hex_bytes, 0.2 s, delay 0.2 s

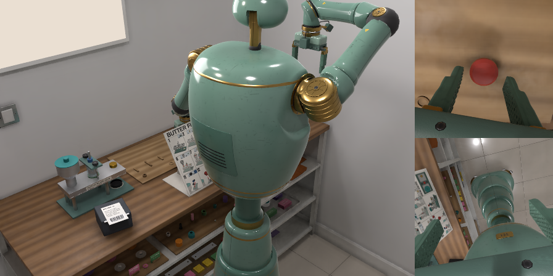R 362 531 1497, 0 100 0, 68 0 -74, 110. L -142 1052 1891, -6 99 8, 85 0 53, 52. Base. Camera 1113, -1 48 87, 100 3 0

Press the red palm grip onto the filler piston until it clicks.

8008008008008008000007F080589E7E880D7FE87D800800800
